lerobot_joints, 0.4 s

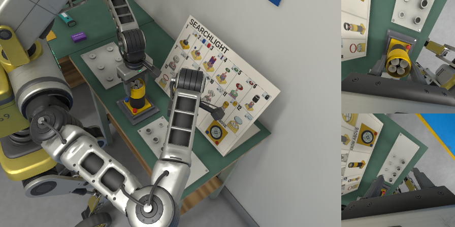R joints 109 72 -95 121 -78 98 -92, 353 -295 183, 0 0 -100, -62 -78 0, 80. L joints 98 8 -95 106 -83 84 -161, 326 -44 118, 0 0 -100, -98 -19 0, 59. Torso joints 357. Base. Camera 89 -610 860, 32 46 -83, 87 -49 6
{"right_j1.pos": 109.3, "right_j2.pos": 72.2, "right_j3.pos": -95.0, "right_j4.pos": 121.4, "right_j5.pos": -77.9, "right_j6.pos": 98.3, "right_j7.pos": -91.5, "right_grip.pos": 73, "left_j1.pos": 98.4, "left_j2.pos": 8.0, "left_j3.pos": -94.6, "left_j4.pos": 106.2, "left_j5.pos": -82.8, "left_j6.pos": 84.2, "left_j7.pos": -161.2, "left_grip.pos": 54, "t1.pos": 356.7, "forward.pos": 0.0, "left.pos": 0.0, "turn_left.pos": 0.0}

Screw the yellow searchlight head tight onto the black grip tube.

{"right_j1.pos": 109.4, "right_j2.pos": 72.2, "right_j3.pos": -94.9, "right_j4.pos": 121.4, "right_j5.pos": -77.9, "right_j6.pos": 98.3, "right_j7.pos": -91.6, "right_grip.pos": 73, "left_j1.pos": 99.6, "left_j2.pos": 7.6, "left_j3.pos": -95.4, "left_j4.pos": 106.0, "left_j5.pos": -81.8, "left_j6.pos": 83.7, "left_j7.pos": -137.7, "left_grip.pos": 67, "t1.pos": 356.0, "forward.pos": 0.0, "left.pos": 0.0, "turn_left.pos": 0.0}
